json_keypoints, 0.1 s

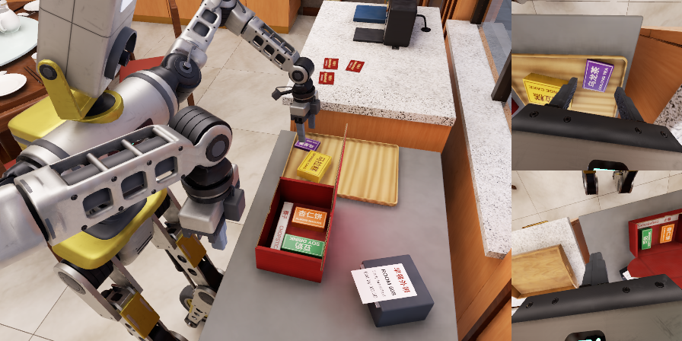R 347 -91 1112, 0 0 -100, -19 98 0, 0. L 261 539 861, 14 0 -99, 2 100 0, 69. Base. Camera 579 -376 1600, -36 64 -69, 89 46 -4
{"right": {"points": [346.3, -91.1, 1231.9, 348.7, -100.7, 1111.9, 344.9, -81.1, 1111.9]}, "left": {"points": [244.6, 539.3, 979.8, 262.0, 583.2, 860.8, 259.9, 494.3, 860.9]}, "base": [0.0, 0.0, 0.000]}

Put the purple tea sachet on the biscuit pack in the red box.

{"right": {"points": [346.5, -90.8, 1231.7, 348.9, -100.6, 1111.7, 345.1, -80.8, 1111.7]}, "left": {"points": [247.6, 538.7, 957.8, 264.9, 581.9, 838.9, 263.0, 494.9, 838.9]}, "base": [-0.2, 0.0, 0.000]}
